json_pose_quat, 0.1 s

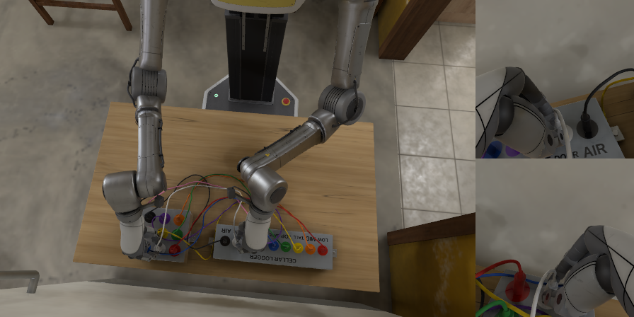R 780 -212 90, 7 32 -95, 99 -16 2, 0, tips 17 40 133, 17 64 135, 7 47 71, -11 45 62. L 736 17 65, 7 -33 -94, -98 -18 -2, 0, tips 17 -42 133, 17 -63 135, 7 -48 68, -11 -45 61. Base. Camera 805 27 1045, -31 -4 -95, -10 99 -1
{"right": {"position": [0.780, -0.212, 0.090], "rotation": [0.098, -0.751, -0.639, -0.132], "gripper": 0.000, "thumb": [0.017, 0.040, 0.133], "index": [0.017, 0.064, 0.135], "middle": [0.007, 0.047, 0.071], "ring": [-0.011, 0.045, 0.062]}, "left": {"position": [0.736, 0.017, 0.065], "rotation": [0.102, 0.755, -0.634, 0.135], "gripper": 0.000, "thumb": [0.017, -0.042, 0.133], "index": [0.017, -0.063, 0.135], "middle": [0.007, -0.048, 0.068], "ring": [-0.011, -0.045, 0.061]}, "base": [0.000, 0.000, 0.000]}

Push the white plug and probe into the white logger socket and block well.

{"right": {"position": [0.780, -0.212, 0.074], "rotation": [0.106, -0.753, -0.636, -0.127], "gripper": 0.001, "thumb": [0.022, 0.078, 0.114], "index": [0.025, 0.026, 0.113], "middle": [0.007, 0.048, 0.068], "ring": [-0.011, 0.046, 0.061]}, "left": {"position": [0.736, 0.018, 0.052], "rotation": [0.106, 0.757, -0.632, 0.128], "thumb": [0.021, -0.078, 0.113], "index": [0.025, -0.024, 0.112], "ring": [-0.011, -0.046, 0.061]}}
